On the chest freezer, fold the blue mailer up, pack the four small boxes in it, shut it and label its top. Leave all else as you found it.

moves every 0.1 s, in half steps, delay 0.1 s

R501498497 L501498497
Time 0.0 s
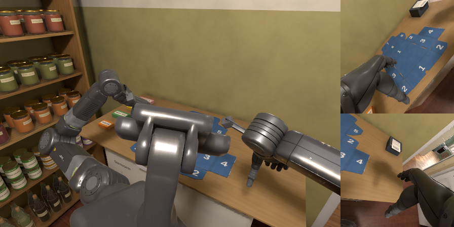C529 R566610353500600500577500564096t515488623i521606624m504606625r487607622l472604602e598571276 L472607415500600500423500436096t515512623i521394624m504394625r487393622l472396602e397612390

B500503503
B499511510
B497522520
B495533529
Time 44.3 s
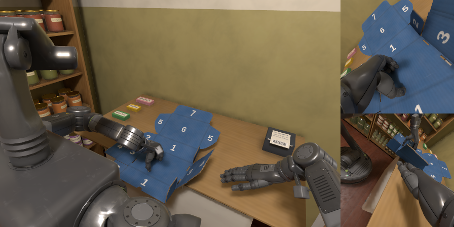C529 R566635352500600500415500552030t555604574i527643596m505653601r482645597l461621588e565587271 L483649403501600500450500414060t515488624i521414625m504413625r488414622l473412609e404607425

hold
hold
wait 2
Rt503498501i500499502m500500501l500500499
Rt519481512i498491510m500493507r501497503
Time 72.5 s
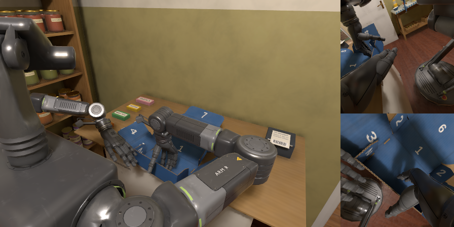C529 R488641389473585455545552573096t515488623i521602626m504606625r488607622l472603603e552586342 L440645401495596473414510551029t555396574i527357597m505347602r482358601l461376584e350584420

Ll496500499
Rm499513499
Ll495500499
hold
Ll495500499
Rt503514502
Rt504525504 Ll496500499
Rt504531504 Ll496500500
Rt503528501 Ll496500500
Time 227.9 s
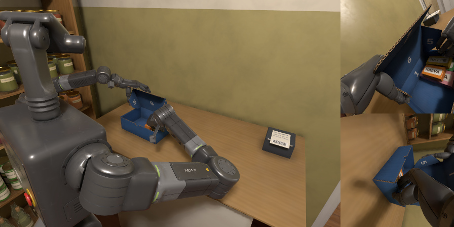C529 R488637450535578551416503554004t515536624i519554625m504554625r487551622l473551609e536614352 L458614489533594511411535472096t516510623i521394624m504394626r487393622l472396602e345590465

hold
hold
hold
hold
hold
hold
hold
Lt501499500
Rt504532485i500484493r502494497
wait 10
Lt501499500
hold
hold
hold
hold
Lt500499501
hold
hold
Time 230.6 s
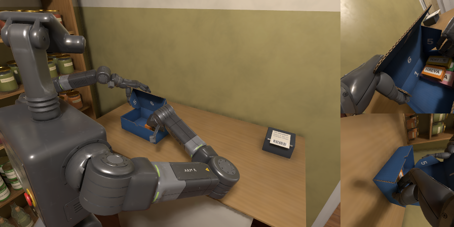C529 R488637450535578551416503554004t514536624i517554625m504554625r488551621l473551609e536614352 L458614489533594511411535472096t517509622i521394624m504394626r487393622l472396602e345590465

Lt501499500
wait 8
R502502496
R509500492
R518500487
R524500482
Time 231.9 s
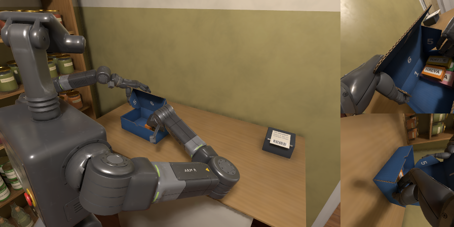C529 R488637450535578551416503554004t514536624i517555625m504554625r488551622l473551609e536614352 L458614489533594511411535471096t516509622i521394624m504394626r487393622l472396602e345590465

R528500480
R529502479
R531504481t504530486i503482493m501488494r501491495
R516500488 L498498497t499502501
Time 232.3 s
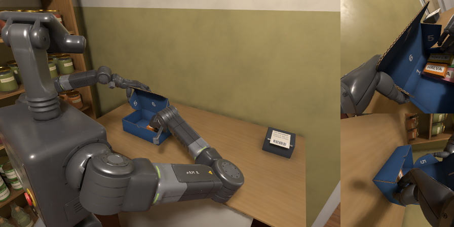C529 R492637447535578551416503554004t514536624i517555625m504555625r488552622l473551609e538613348 L459614489533594512411535471096t517508622i521394624m504394626r487393622l472396602e345590465

Ri501483493r501493496 Lt499503501
Rt499532485i496490496r500499500
Lt499501500
Lt499501500
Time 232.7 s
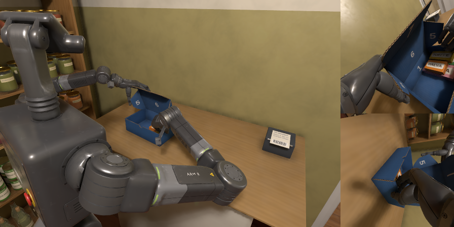C529 R493636446535578552416502554003t518536624i524554626m504554625r488548619l473551609e539613346 L458614489533594511411535471096t516512623i521394624m504394626r487393622l472396602e345590465

Ri498486494
hold
R507506493 Lt500495502i500510502m500506500r500506500l501504502
R515506490 Lt500489502i500516502m500511500r500511500l501508504
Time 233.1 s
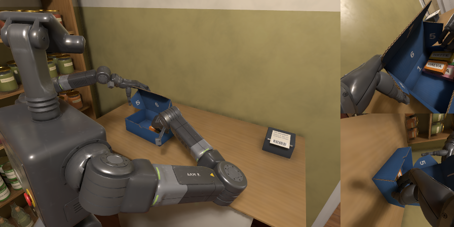C529 R493636446535578552416502554004t517536624i523556626m503555625r487549620l473551609e539613346 L458614489533594511411535472096t515512623i521394624m504394626r487393622l472396602e345590465

R522506486 Lt500484501i500515501m500511500r500512500l501508504
R525506484498504501500t498531485r501498499 Lt500488501i500511500m500511500r500512500l500505503
R529506482 Lt500493500i500510500m500512500r500512500l500506503
R536504478 Li500511500m500512500r500512500l500510503
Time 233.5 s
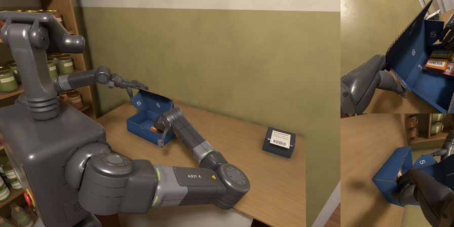C529 R496636444535578552416502554004t517537624i523556626m503555625r487550620l473551609e540613343 L458614489533594511411535471072t515497627i521412626m504408626r487408622l472404606e345590465

R542504474496504500500 Lt500499498i500511500m500512500r500512500l500510502
R544504472 Lt500494499i500511500m500512500r500512500l500511501
R544504472 L499502494501502502500t500490500i500513500m500512500r500512500l500512500
R542504474498504501500 L496512486499504506500t500490500i500506500m500513500r500512500l500512500
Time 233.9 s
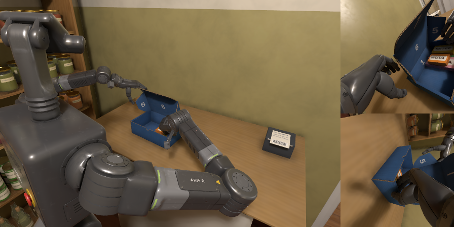C529 R504636440536578551417502555004t517537624i523556626m503555625r488550620l473551609e542612337 L458614489533594511411535472053t515493625i521426626m504423626r487423622l472417609e345590465

R542504474 L491524475497508511500t500489500i500507500m500506500r500505500l500512500
R542502474497504499500 L487536464497512514500t500489500m500506500r500505500l500505500
R541502475497504499500 L485542457496514517500t500489500r500503500l500505500
R534502479 L484546456496514517500t500497499i500503499m500502499l500503500
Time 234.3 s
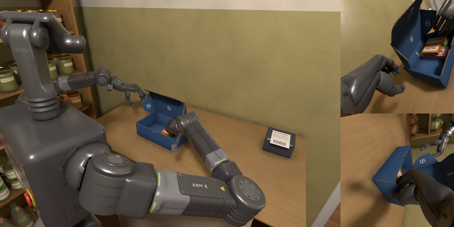C529 R511636436537578551417502556004t517537624i523556626m503555625r488550620l473551609e544610330 L456620484527596508407528477031t515479625i521435626m504433626r487432622l472430609e344590464

R527502483498504501500 L491544459498514515500t501488497i499507498m500505498
R524502485 L498544463497510511500t500495500i500499500m500501500
R520502487 L507542470498506508500t500493499i500502499m500502500
L516542476t501488497i500504498m500503499
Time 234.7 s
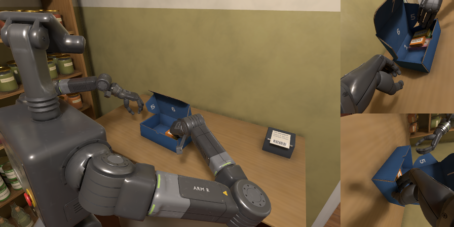C529 R515636433537578550418502557004t517537624i523556626m503555625r488550620l473551609e545609325 L454629477519598504403519484018t516470624i521438625m504436625r487434622l472432609e344592464

Rt497530485i497485494m501487493r501496498 L522540479t500501500i500499500m500499500
L523540481500502500500i500496502
L518532484t499507502i500495502
L510516489
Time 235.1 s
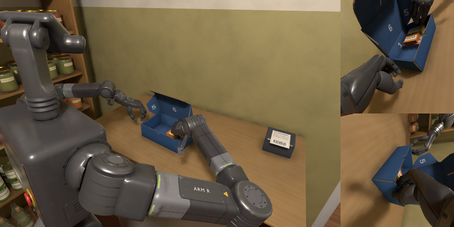C529 R516637433537578550418502557004t516536624i522555626m502555625r488550620l473551609e545609324 L457636473518598504403518485016t516468623i521438625m504436625r487434622l472432609e347595465

L504504495
hold
hold
R503500498t498516494i499492497m502493496r501498499 L501496494500498500500
R503498498t501500500i500499500m500499500r500499500 L504496491
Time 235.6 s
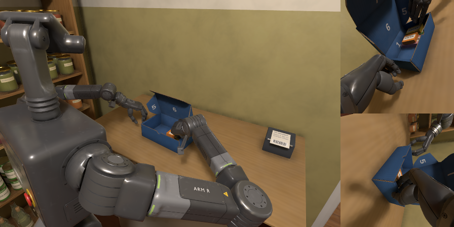C529 R516637433537578550418502557004t516536624i522555626m501555625r488550619l473551609e545609324 L458639472518598503403518485020t515471624i521436626m504435625r487434622l472432609e348596466

R503496498t500499500i500501500m500501500r500501500l500501500 L506498487500496500500
R502494496t500499500i500502500m500502500r500502500l500502500 L505498485
R503494498t500499500i500503500m500502500r500504500l500503500 L503498486500496500500
R503496498502500499500t500498500i500503500m500502500r500504500l500504500 L503498486
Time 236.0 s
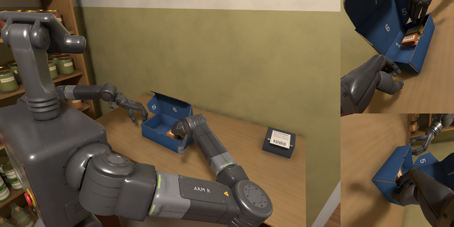C529 R517636432537579549418502558008t517534625i522558626m501557625r488551619l473552609e545609325 L459638470518598504403518483020t515471624i521436626m504435625r487434622l472432609e349597466

R505496497503500498500t499493499i500508499m500509499r500509501l500511500 L503498486500496500500
R505498497t499488500i499512499m501513499r499515502l499518500 L503498486
R505498497503500498500t499485500i499516500m501517500r499520502l500517501
R506498499t499483500i499517500m502518500r500521501l500517500
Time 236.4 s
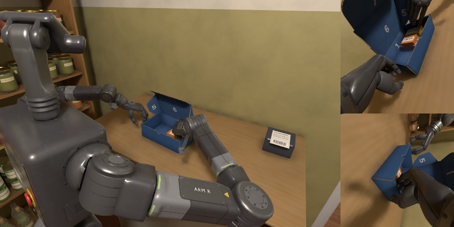C529 R518636432538578550418502558027t516525624i521567625m502567625r487563621l472566610e545609324 L460638468518598504404518481020t515471624i521436626m504435625r487434622l472432609e350598466

R504498500503500498500i500513500r501515501l500515500
R504498500m502507500r501510500l500512499
R505498497503500498500
R505498497
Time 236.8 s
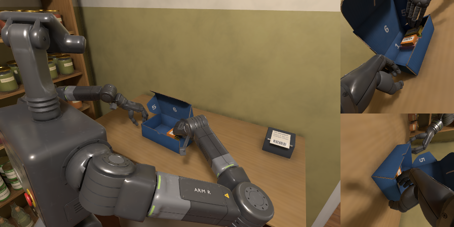C529 R519636433539576552418502558056t515512624i521583625m504582625r488582622l472584609e545609323 L460638468518598504404518481020t515471624i521436626m504435625r487434622l472432609e350598466

R505498497503500498500
R503498498
R506498499503500498500
R504498500503500498500
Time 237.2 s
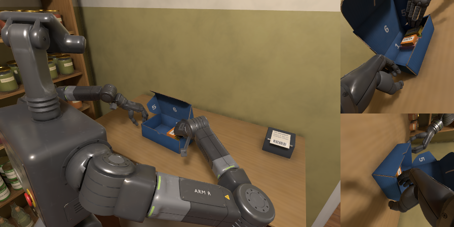C529 R520636432540575553419502558057t515511624i521583625m504583625r488584621l472586609e545609322 L460638468518598504404518481020t515471624i521436626m504435625r487434622l472432609e350598466

R506498499
R505498497503500498500
R503502498
R501508497
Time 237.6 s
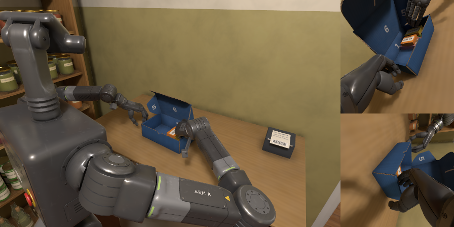C529 R521636433541573555419502558057t515511624i521583625m504583625r488584621l472586609e545609321 L460638468518598504404518481020t515471624i521436626m504435625r487434622l472432609e350598466

R499510498
R499510498
hold
R501506497497500499500
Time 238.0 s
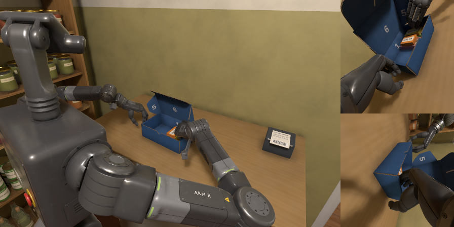C529 R521637433541573555418502558057t515511624i520582625m504583625r488584621l472586609e545610321 L460638468518598504404518481020t515471624i521436626m504435625r487434622l472432609e350598466

hold
hold
R495506503
R490506506i502501500
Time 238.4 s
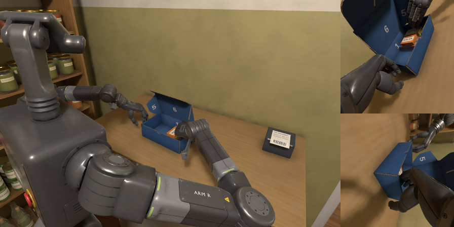C529 R521637433541573555418502558057t515511624i520583625m504583625r488584621l472586609e545610321 L460638468518598504404518481020t515471624i521436626m504435625r487434622l472432609e350598466

R486506508
R485506510
R483506511
R483506511i503506501
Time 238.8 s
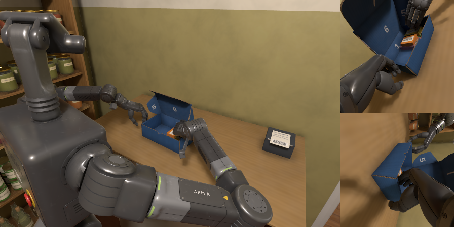C529 R519637434541573555419502558055t515511624i520579625m504583625r488584621l472586609e544611323 L460638468518598504404518481020t515471624i521436626m504435625r487434622l472432609e350598466

R485504510
R486502508i503507501
R490496504
R497490499i502507500
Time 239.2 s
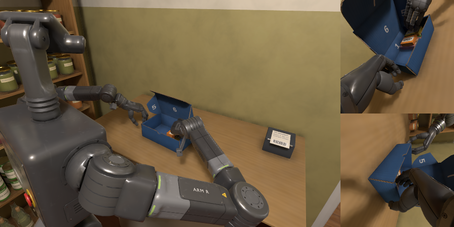C529 R516637436541573555419502558056t515511624i521581626m504583625r488584621l472586609e544611326 L460638468518598504404518481020t515471624i521436626m504435625r487434622l472432609e350598466

R508490490
R522492482i500501499
R531496474i498497500
R531498474i498496500
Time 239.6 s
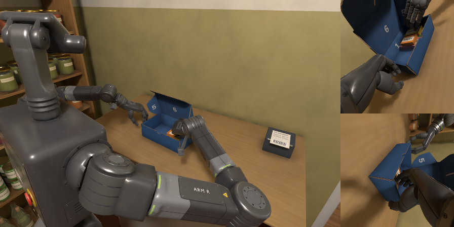C529 R518636435541573554419503558059t515511624i523587625m504583625r488584621l472586609e544610325 L460639468518598504404518481020t515471624i521436626m504435625r487434622l472432609e350598466

R520500483
hold
R502498499i500499500
hold
